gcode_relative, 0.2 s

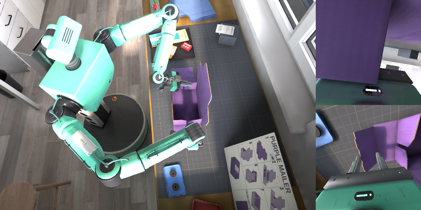R 696 -122 70, -3 7 -100, -36 93 7, 47. L 596 213 66, 84 32 -43, -36 93 -1, 2. Base. Camera 700 -398 1101, -21 37 -90, 94 33 -8

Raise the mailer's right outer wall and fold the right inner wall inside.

T1 G91 G1 X3.6 Y-8.9 Z-1.9 A0.8 B0.1 C-0.2 S23.1
T2 G91 G1 X0.0 Y0.0 Z0.0 A0.0 B0.0 C0.0 S0.0
